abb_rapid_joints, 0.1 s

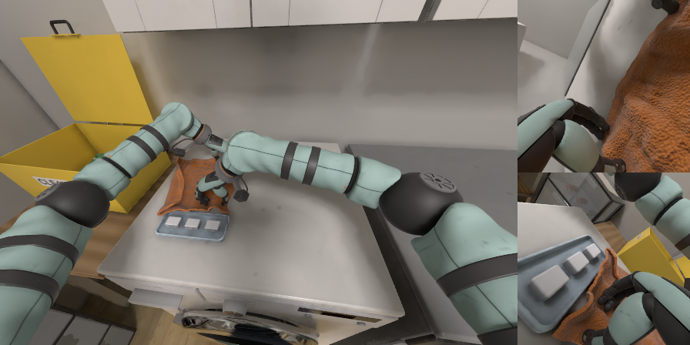R joints 104 20 -69 74 111 -65 0, 528 171 104, 7 2 -100, 1 100 2, 35, tips 12 16 104, 17 64 105, 3 64 105. L joints 88 47 -47 54 129 -86 -51, 708 178 104, 28 -3 -96, 1 100 -3, 37, tips 12 -14 104, 18 -65 105, 4 -63 105. Torso joints 121. Base. Head 6 24. Camera 243 10 470, 75 10 -66, 10 -99 -3
T_ROB_R: MoveAbsJ [104.3,20.5,-68.8,74.4,110.8,-65.5,0.4], vmax, fine, tool0;
T_ROB_R: g_MoveTo 35.4;
T_ROB_R: Set_thumb [12.1,16.2,103.9];
T_ROB_R: Set_index [17.3,64.0,105.0];
T_ROB_R: Set_middle [3.3,64.4,105.0];
T_ROB_L: MoveAbsJ [88.1,47.4,-47.3,54.2,129.1,-86.3,-51.0], vmax, fine, tool0;
T_ROB_L: g_MoveTo 37.3;
T_ROB_L: Set_thumb [11.8,-14.1,104.1];
T_ROB_L: Set_index [17.6,-65.1,105.0];
T_ROB_L: Set_middle [3.7,-62.8,105.3];
Set_torso [121.4];
Set_base [0.0,0.0,0.0];
Set_head [6.1,23.9];

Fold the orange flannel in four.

T_ROB_R: MoveAbsJ [104.1,20.4,-68.9,74.3,110.6,-65.4,0.2], vmax, fine, tool0;
T_ROB_R: g_MoveTo 9.9;
T_ROB_R: Set_thumb [14.2,34.2,100.8];
T_ROB_R: Set_index [17.4,51.7,102.9];
T_ROB_R: Set_middle [3.4,58.3,104.0];
T_ROB_L: MoveAbsJ [88.0,47.2,-47.3,53.9,129.0,-86.3,-51.2], vmax, fine, tool0;
T_ROB_L: g_MoveTo 10.8;
T_ROB_L: Set_thumb [13.8,-33.6,100.0];
T_ROB_L: Set_index [17.6,-52.7,103.0];
T_ROB_L: Set_middle [3.7,-58.2,103.3];
Set_base [0.0,0.1,0.0];
Set_head [6.0,23.9];
